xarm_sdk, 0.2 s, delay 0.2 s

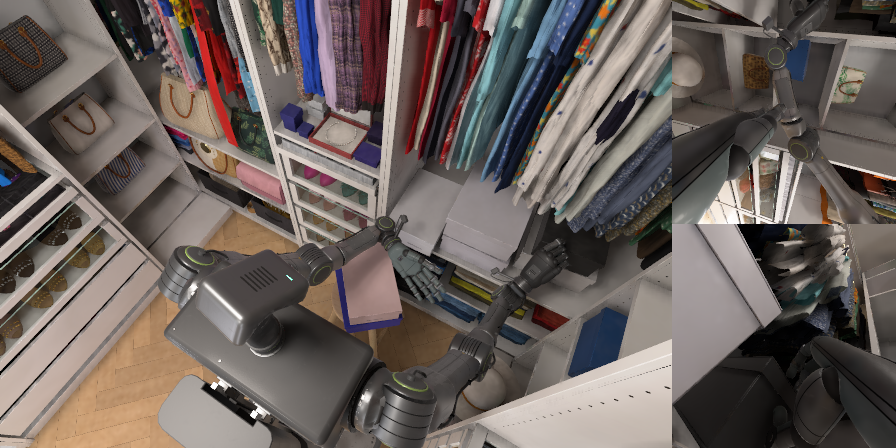R 852 -510 893, 87 -45 -18, 21 1 98, 30, tips 19 23 128, 19 88 130, 7 52 88, -12 48 79, -26 47 71. L 495 -146 937, -77 -37 53, -6 86 51, 36, tips 66 -123 88, 32 -171 115, 5 -183 121, -21 -172 116, -47 -144 105. Camera -23 -242 2107, 42 31 -86, 52 -85 -5
right.set_servo_cartesian([852.5, -509.7, 893.4, 100.5, 5.6, 63.7])
right.set_gripper_position(220)
right.move_thumb(19.2, 22.6, 128.3)
right.move_index(19.2, 88.4, 129.9)
right.move_middle(7.4, 51.8, 88.4)
right.move_ring(-11.7, 47.7, 78.7)
right.move_little(-25.6, 46.6, 71.1)
left.set_servo_cartesian([495.3, -145.8, 936.7, 44.0, -43.0, -29.0])
left.set_gripper_position(265)
left.move_thumb(66.4, -123.4, 88.3)
left.move_index(32.2, -170.9, 115.2)
left.move_middle(5.4, -182.6, 121.0)
left.move_ring(-21.0, -172.2, 115.6)
left.move_little(-47.1, -143.8, 104.6)

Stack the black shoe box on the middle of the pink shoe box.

right.set_servo_cartesian([858.0, -509.4, 893.9, 100.5, 5.6, 63.7])
right.set_gripper_position(225)
right.move_thumb(19.7, 22.6, 128.0)
right.move_index(18.3, 88.9, 129.9)
right.move_middle(7.5, 51.8, 88.3)
right.move_ring(-11.1, 47.7, 78.8)
right.move_little(-25.4, 46.7, 71.1)
left.set_servo_cartesian([495.5, -145.7, 936.5, 43.9, -43.0, -29.0])
left.set_gripper_position(266)
left.move_index(32.2, -170.9, 115.1)
left.move_middle(5.5, -182.8, 120.7)
left.move_ring(-21.0, -172.3, 115.6)
left.move_little(-47.1, -145.8, 101.6)
